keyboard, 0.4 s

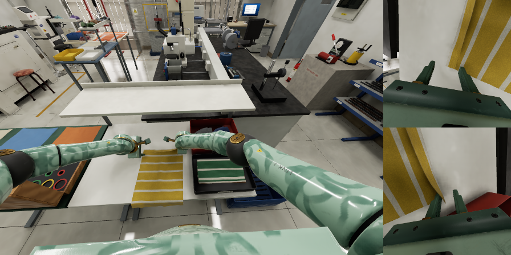R -65 658 443, -14 88 46, -1 -47 88, 29. L -286 641 410, 6 88 47, 6 46 -88, 58. Base. Head -3 48. Camera 686, 0 74 67, 100 0 0

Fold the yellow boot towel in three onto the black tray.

R> a2 f1 w10 i1 x5 L> a1 r26 w8
